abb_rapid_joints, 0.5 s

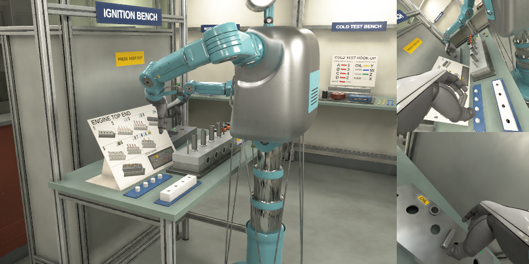R joints 45 18 -33 58 28 -55 10, 624 -224 122, -1 0 -100, 99 14 -1, 44, tips 15 7 125, 15 87 125, 6 44 75. L joints 70 108 -88 122 121 -47 -64, 273 398 264, 0 0 -100, -50 86 0, 41, tips 15 -19 125, 24 -75 125, 6 -75 125. Torso joints 451. Base. Camera -441 1443 572, 46 -85 -25, -88 -48 0
T_ROB_R: MoveAbsJ [45.4,17.5,-32.8,58.4,27.6,-55.1,10.3], vmax, fine, tool0;
T_ROB_R: g_MoveTo 44.0;
T_ROB_R: Set_thumb [15.4,6.6,124.6];
T_ROB_R: Set_index [15.4,87.4,125.4];
T_ROB_R: Set_middle [6.0,43.7,74.6];
T_ROB_L: MoveAbsJ [69.5,107.9,-88.0,121.9,120.9,-47.1,-64.4], vmax, fine, tool0;
T_ROB_L: g_MoveTo 41.0;
T_ROB_L: Set_thumb [14.9,-18.6,124.6];
T_ROB_L: Set_index [23.9,-74.6,125.1];
T_ROB_L: Set_middle [6.5,-74.7,125.3];
Set_torso [451.0];
Set_base [0.0,0.0,0.0];

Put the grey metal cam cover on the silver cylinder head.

T_ROB_R: MoveAbsJ [45.4,14.6,-33.2,48.4,27.8,-46.8,7.3], vmax, fine, tool0;
T_ROB_R: g_MoveTo 44.2;
T_ROB_R: Set_index [15.3,87.8,125.4];
T_ROB_R: Set_middle [6.0,43.8,75.1];
T_ROB_L: MoveAbsJ [69.5,107.9,-88.0,121.9,120.9,-47.1,-64.3], vmax, fine, tool0;
T_ROB_L: g_MoveTo 41.8;
T_ROB_L: Set_thumb [15.0,-17.6,124.6];
T_ROB_L: Set_index [23.9,-74.8,125.0];
T_ROB_L: Set_middle [6.0,-74.7,125.2];
Set_base [-0.1,-0.2,0.0];
